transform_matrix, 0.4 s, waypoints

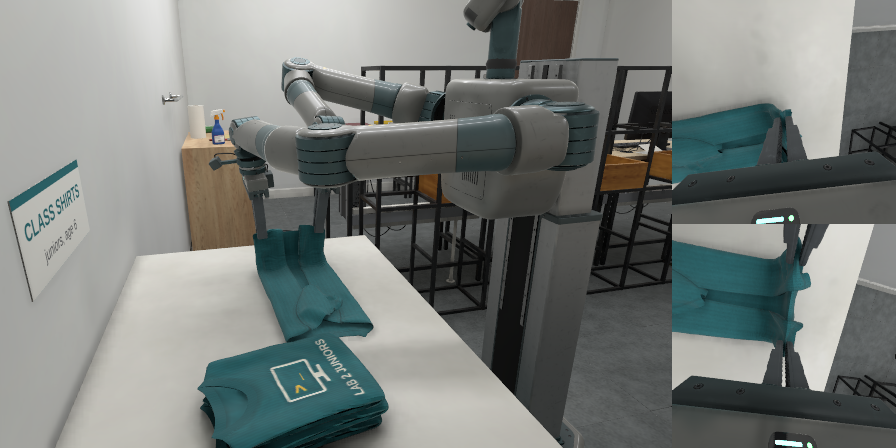R 439 -179 101, 9 -11 -99, 5 -99 12, 6. L 590 -169 103, -8 -12 -99, 5 -99 11, 9. Base. Camera 680 928 489, -24 -92 -32, -97 25 0
right matrix: 0.994 0.051 0.095 0.439 0.061 -0.992 -0.112 -0.179 0.088 0.117 -0.989 0.101; gripper: 0.006
left matrix: 0.995 0.053 -0.080 0.590 0.044 -0.992 -0.116 -0.169 -0.085 0.112 -0.990 0.103; gripper: 0.009
base: 0.000 0.000 0.000

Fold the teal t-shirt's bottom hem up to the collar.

right matrix: 0.994 0.050 0.100 0.437 0.067 -0.982 -0.174 -0.130 0.089 0.180 -0.980 0.154; gripper: 0.004
left matrix: 0.995 0.054 -0.082 0.588 0.039 -0.983 -0.179 -0.120 -0.091 0.175 -0.980 0.155; gripper: 0.008
